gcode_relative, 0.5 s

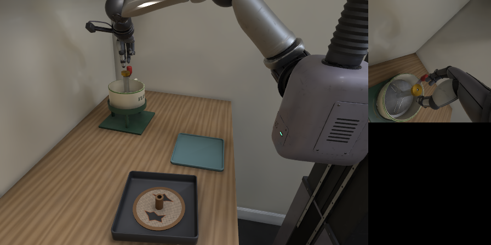R 586 -303 1103, 0 1 -100, 11 -99 -1, 36, tips 13 15 105, 19 64 106, 5 64 105, -8 34 56. Base. Camera 329 475 1359, 4 -85 -52, -99 -9 7

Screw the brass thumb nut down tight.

G91 G1 X-14.2 Y90.4 Z9.8 A0.1 B-0.1 C10.3 S36.6
